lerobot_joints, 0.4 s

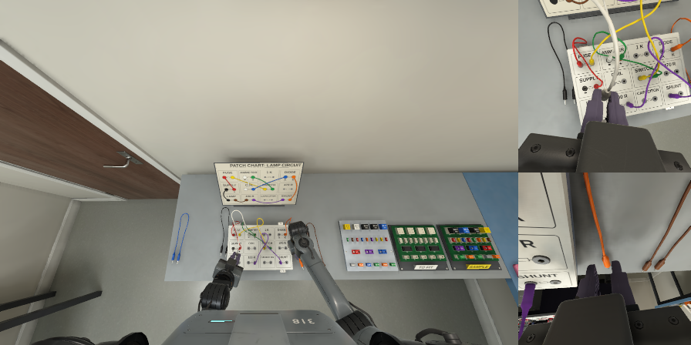R joints -17 6 -21 80 10 -96 -7, 141 -204 49, -54 -18 -82, 31 -95 0, 20. L joints -49 21 -43 126 39 -40 -16, 147 97 218, 44 -16 -88, -34 -94 -1, 10. Torso joints 729. Base. Head 0 69. Camera 216 0 1016, 36 0 -93, 0 -100 0
{"right_j1.pos": -17.1, "right_j2.pos": 5.6, "right_j3.pos": -20.7, "right_j4.pos": 79.7, "right_j5.pos": 10.2, "right_j6.pos": -96.3, "right_j7.pos": -7.0, "right_grip.pos": 22, "left_j1.pos": -48.7, "left_j2.pos": 21.2, "left_j3.pos": -43.3, "left_j4.pos": 125.9, "left_j5.pos": 39.3, "left_j6.pos": -40.1, "left_j7.pos": -16.4, "left_grip.pos": 11, "t1.pos": 729.1, "forward.pos": 0.0, "left.pos": 0.0, "turn_left.pos": 0.0, "pan.pos": -0.1, "tilt.pos": 68.8}

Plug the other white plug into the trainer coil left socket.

{"right_j1.pos": -17.2, "right_j2.pos": 5.6, "right_j3.pos": -20.8, "right_j4.pos": 79.8, "right_j5.pos": 10.1, "right_j6.pos": -96.2, "right_j7.pos": -7.0, "right_grip.pos": 22, "left_j1.pos": -43.0, "left_j2.pos": 12.7, "left_j3.pos": -44.5, "left_j4.pos": 102.7, "left_j5.pos": 36.9, "left_j6.pos": -16.9, "left_j7.pos": -3.3, "left_grip.pos": 0, "t1.pos": 729.1, "forward.pos": 0.0, "left.pos": 0.0, "turn_left.pos": 0.0, "pan.pos": -0.1, "tilt.pos": 68.8}
